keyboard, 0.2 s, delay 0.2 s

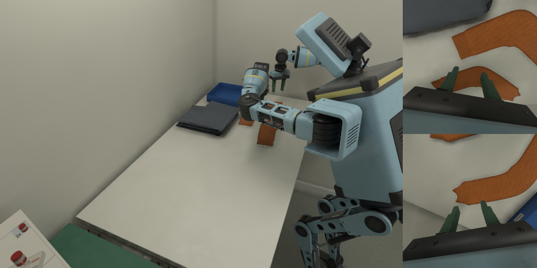R 454 729 1596, 1 100 -1, -96 1 -29, 49. L 288 722 1368, -1 100 -1, 78 2 62, 51. Base. Camera 839, -1 55 84, 100 2 0

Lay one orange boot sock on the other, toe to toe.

R> d1 f6 L> a8 f5 w4 q6
